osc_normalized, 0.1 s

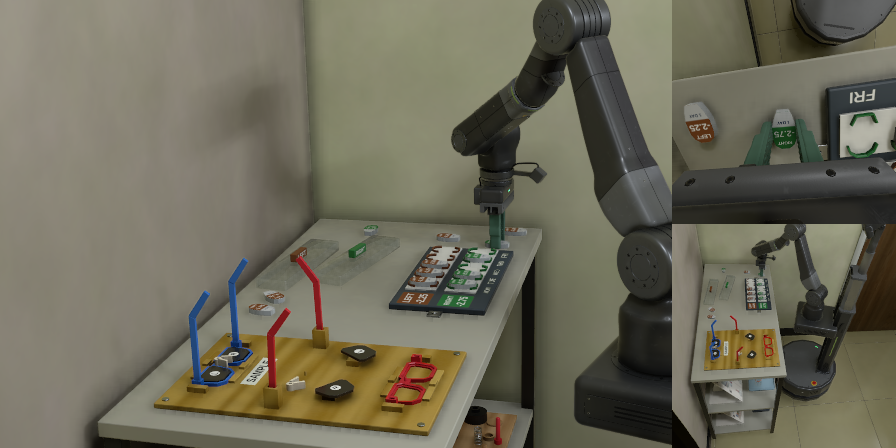R 484 -261 16, -1 0 -100, -21 98 0, 27. Base. Camera -450 1749 720, 53 -80 -29, -84 -54 -4

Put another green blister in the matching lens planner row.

[-0.004, 0.027, 0.051, 0.000, 0.000, 0.000, 0.58, 0.000, 0.000, 0.000]
